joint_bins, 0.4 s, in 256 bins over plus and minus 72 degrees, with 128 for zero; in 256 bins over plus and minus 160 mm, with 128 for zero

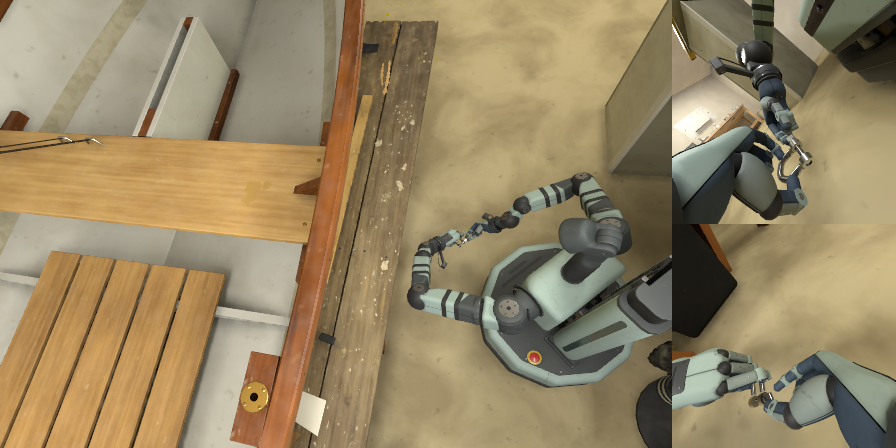R joints 56 37 94 112 34 35 17, 430 26 135, 1 90 -43, 66 -33 -68, 7, tips 12 25 104, 14 51 105, 5 37 56, -9 35 50. L joints 74 41 67 86 9 -33 -125, 456 60 112, 1 -42 -91, 1 91 -42, 14, tips 14 -21 91, 15 -56 91, 6 -37 53, -9 -36 46. Torso joints 53. Camera 6 592 1917, 43 -8 -90, -56 -81 -19

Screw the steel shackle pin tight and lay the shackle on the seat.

113 136 110 123 49 106 25 19 128 130 129 127 128 128 128 128 129 128 128 130 128 128 128 128 128 128 128 0 128 128 128 128 128 128 128 128 128 128 128 128 129
